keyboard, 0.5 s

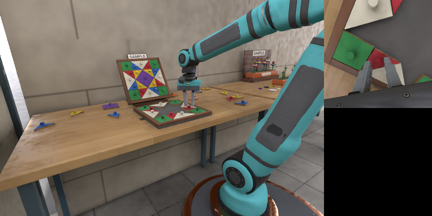R 127 240 836, 0 100 0, -96 0 30, 25. Camera 286, -1 29 96, 100 4 0

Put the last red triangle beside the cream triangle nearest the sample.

> d77 r29 w50 q7 z12
